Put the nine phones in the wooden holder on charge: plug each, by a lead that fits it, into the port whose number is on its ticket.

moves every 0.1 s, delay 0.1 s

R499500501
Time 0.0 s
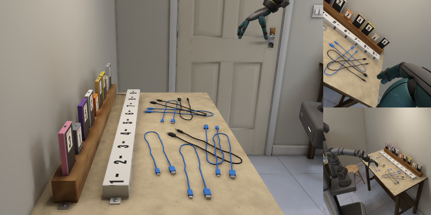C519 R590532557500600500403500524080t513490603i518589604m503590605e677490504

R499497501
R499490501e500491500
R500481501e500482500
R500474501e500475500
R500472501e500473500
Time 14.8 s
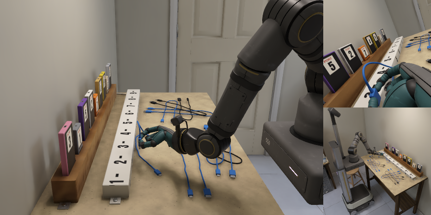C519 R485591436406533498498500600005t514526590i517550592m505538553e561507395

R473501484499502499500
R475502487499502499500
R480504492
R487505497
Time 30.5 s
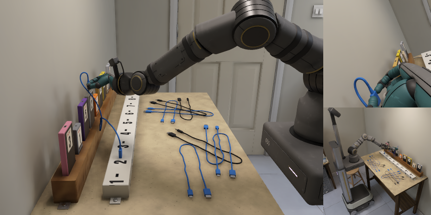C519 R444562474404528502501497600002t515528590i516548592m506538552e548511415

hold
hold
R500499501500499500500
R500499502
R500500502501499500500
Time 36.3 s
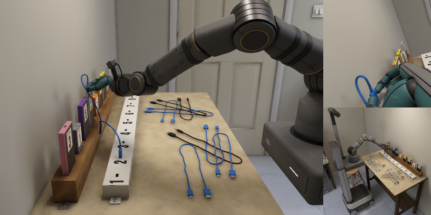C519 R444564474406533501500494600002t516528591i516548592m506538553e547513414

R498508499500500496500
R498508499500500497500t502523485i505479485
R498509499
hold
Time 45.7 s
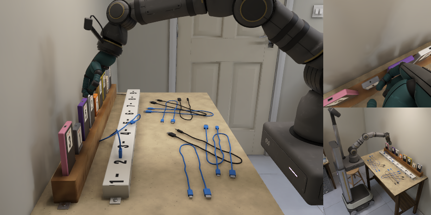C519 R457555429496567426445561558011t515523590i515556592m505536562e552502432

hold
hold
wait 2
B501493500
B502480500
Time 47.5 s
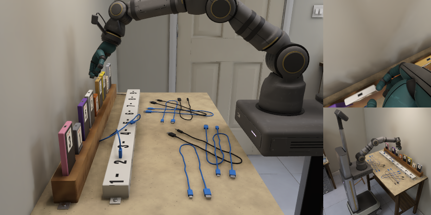C519 R449556481497566425445561557011t515523590i515556592m505536562e544502485

hold
hold
hold
hold
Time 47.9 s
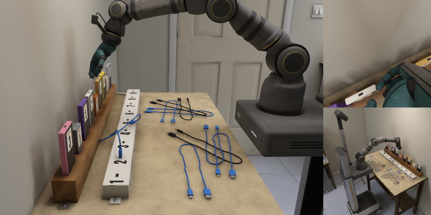C519 R449556481497566425445561557011t515523590i515556592m505536562e544502485

R513503501504493501500
R526507502508484503500
R534512503511474505500
R534515505513467507500
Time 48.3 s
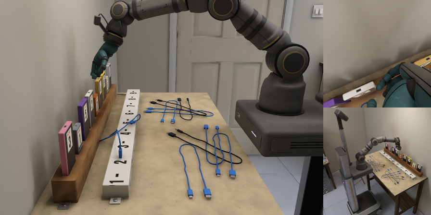C519 R454557481503570429438557554011t515523590i515556592m505536562e548497484

R528516507514463508500
R522516506513461508500
R516515506512460507500
R513515506511459507500
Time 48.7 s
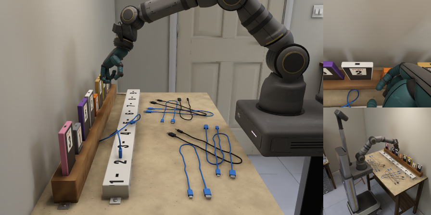C519 R463562483520580443417545534011t515523590i515556592m505536562e551494486

R510514505510459507500
R509513505509459507500
R508512504508459506500
R508511504507460506500
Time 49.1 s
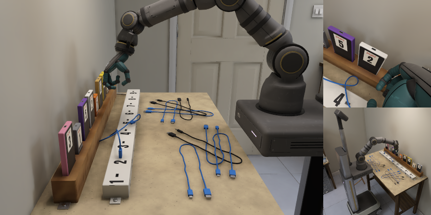C519 R468568486535589470406534491011t515523590i515556592m505536562e549497490

R507511503506459506500
R507510503505459506500
R507510503504459506500
R507509503503459506500
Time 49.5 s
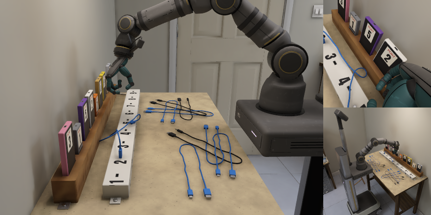C519 R470571487538592491415530456011t515523590i515556592m505536562e547499492

R507509503501459506500
R507509503500459506500
R507509504499459506500
R507509503498459506500
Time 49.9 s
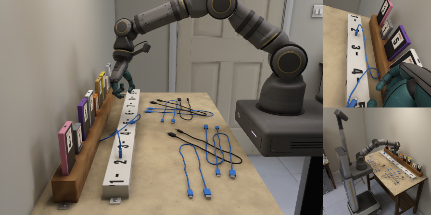C519 R472575489530595510443527422011t515523590i515556592m505536562e545503495

R507509503497459506500
R506509503495459507500
R506509503494459507500
R505508504493460507500
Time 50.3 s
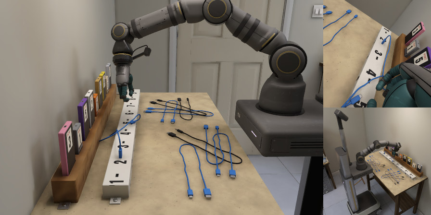C519 R474578490516597518484521404011t515523590i515556592m505536562e543507498

R505508503491460508500
R504509504490461508500
R504509504488461508500
R504509504487461508500
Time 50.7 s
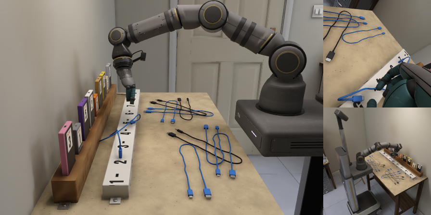C519 R475581491498599511533511406011t515523590i515556592m505536562e540514501

R503509504486462509500
R503510504485464509500
R502514503486469507500
R502517502488476506500
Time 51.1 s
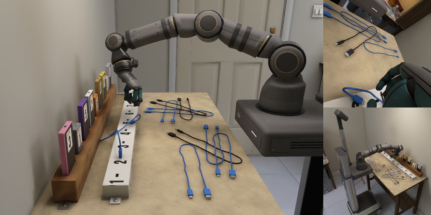C519 R476584492488599494566503425011t515523590i515556592m505536562e538520502

R501514502493485504500
R501508501
hold
hold
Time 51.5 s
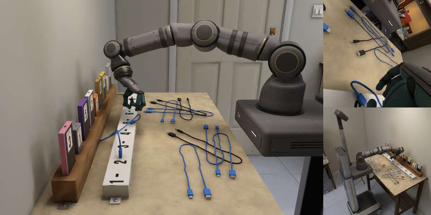C519 R476589492486597480581500441011t515523590i515556592m505536562e536527503

hold
Rt500503500i500497500
Rt500505500i501495500
Ri501495500
Ri501495500
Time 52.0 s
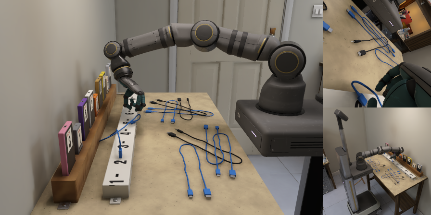C519 R476589492485597480581500441006t515526590i515553592m505536562e536527503

Ri500495500
Rt500501500i500495500
Rt499502500i500495500
Rt500503500i501495499
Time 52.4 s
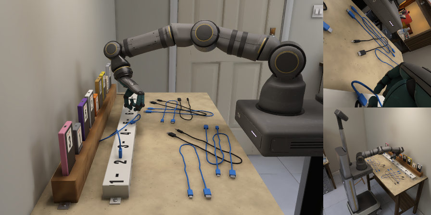C519 R476589492485597481581500441000t515528591i516547592m505536562e536527503

Rt500504500i501496499
Rt500504500
R500500500t500504500
R499501499t500504500
R499503497500499500500t500505500
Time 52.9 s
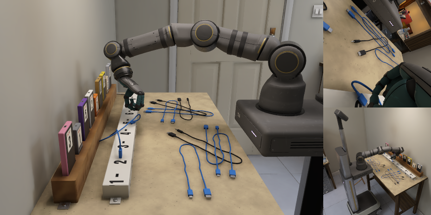C519 R476589492485597481581500441000t515532591i516543591m505536562e536527503

R499504496t500501499i500498499m500500499
R499505496i500497499
R499505496500499499500t500501499m501500498
R498505496
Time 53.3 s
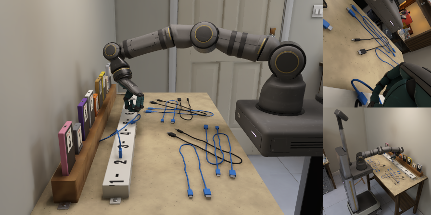C519 R476590491486597480581500442000t514533591i516543592m505536561e535528502

R499505496t500502499m500500498
R500506497
R501507498
R501508498
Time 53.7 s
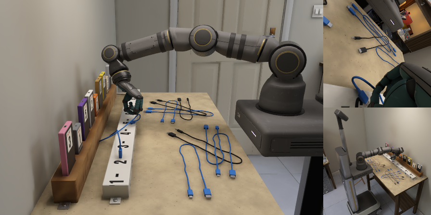C519 R476592489487597480582500442000t514533591i516543592m505536559e534531501

R501508499
R501508499
R501507499
R501507499
